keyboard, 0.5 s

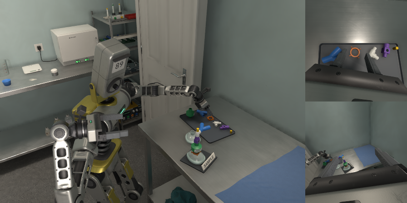R -125 515 723, 96 8 26, 26 -7 -96, 110. L 352 907 1405, 56 82 14, 24 -1 -97, 55. Base. Camera 981, -1 51 86, 100 3 0

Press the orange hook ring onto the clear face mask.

L> d7 f20 w2
